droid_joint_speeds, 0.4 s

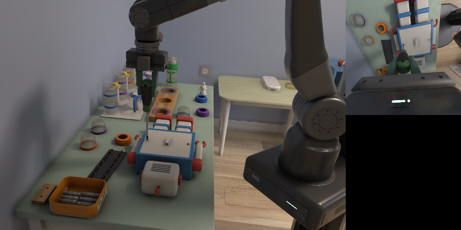R joints 38 29 85 0 66 -84, 389 -345 248, 0 0 -100, -72 70 0, 31. Torso joints 430. Base. Camera 776 386 585, -49 -75 -45, -85 53 4

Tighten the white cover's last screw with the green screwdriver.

[0.01, 0.01, -0.01, -0.01, -0.01, 2.18, 0.81, -0.001, 0.000, 0.000, 0.000]
